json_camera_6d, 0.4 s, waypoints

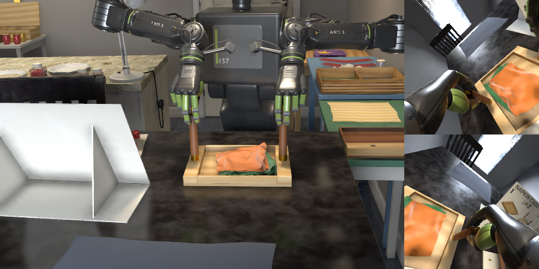R -20 -44 1321, 5 94 34, -23 34 -91, 11, tips 9 34 123, 24 56 124, 5 63 126, -10 43 56, -22 42 51. L 212 -41 1296, 5 94 35, 24 -35 90, 11, tips 21 -35 124, 24 -63 125, 5 -60 124, -10 -43 56, -22 -41 51. Base. Camera 1482, -4 -94 -35
{"right": {"position": [-0.020, -0.044, 1.321], "rotation": [0.971, 0.031, -0.237, -0.233, 0.344, -0.909], "gripper": 0.011, "thumb": [0.009, 0.034, 0.123], "index": [0.024, 0.056, 0.124], "middle": [0.005, 0.063, 0.126], "ring": [-0.010, 0.043, 0.056], "little": [-0.022, 0.042, 0.051]}, "left": {"position": [0.212, -0.041, 1.296], "rotation": [-0.969, -0.042, 0.245, 0.244, -0.349, 0.905], "gripper": 0.011, "thumb": [0.021, -0.035, 0.124], "index": [0.024, -0.063, 0.125], "middle": [0.005, -0.060, 0.124], "ring": [-0.010, -0.043, 0.056], "little": [-0.022, -0.041, 0.051]}, "base": [0.000, 0.000, 0.000]}

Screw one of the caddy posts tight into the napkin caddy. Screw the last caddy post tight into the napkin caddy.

{"right": {"position": [-0.021, -0.044, 1.321], "rotation": [0.944, 0.071, -0.321, -0.325, 0.342, -0.881], "gripper": 0.000, "thumb": [0.023, 0.057, 0.113], "index": [0.022, 0.047, 0.120], "middle": [0.006, 0.048, 0.118], "ring": [-0.010, 0.042, 0.056], "little": [-0.021, 0.041, 0.052]}, "left": {"position": [0.212, -0.042, 1.296], "rotation": [-0.941, -0.077, 0.329, 0.335, -0.344, 0.877], "gripper": 0.000, "thumb": [0.015, -0.062, 0.111], "index": [0.021, -0.045, 0.118], "middle": [0.005, -0.049, 0.118], "ring": [-0.011, -0.043, 0.056], "little": [-0.021, -0.041, 0.051]}, "base": [0.000, 0.000, 0.000]}
